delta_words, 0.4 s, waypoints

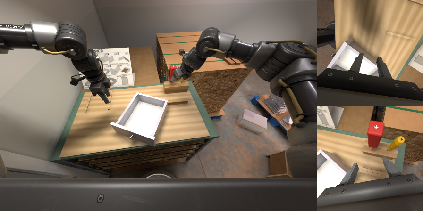R 118 413 543, -19 85 50, 85 -12 52, 72. L -271 417 377, 0 100 0, -14 0 99, 40. Base. Head 0 52. Camera 1513, 0 79 61, 100 0 0

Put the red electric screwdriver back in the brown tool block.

R right 17 up 2 near 57 tipnear 10 ccw 30 tipright 13 L right 0 B500500500
